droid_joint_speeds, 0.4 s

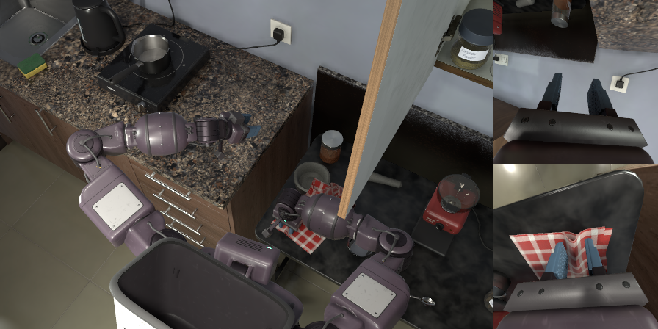R joints 103 33 -82 102 -105 81 -83, 581 65 788, 0 0 -100, 6 100 0, 31. L joints 101 103 -67 127 -118 34 -131, 699 278 1079, 78 -37 -50, 42 91 0, 45. Torso joints 116. Camera -91 -282 2383, 43 32 -85, 54 -84 -5

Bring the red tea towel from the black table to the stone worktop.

[-0.03, -0.01, -0.02, -0.03, -0.02, -0.04, -0.03, 1.00, 0.00, 0.00, 0.00, 0.00, 0.00, 0.00, 0.00, 0.53, 0.000]
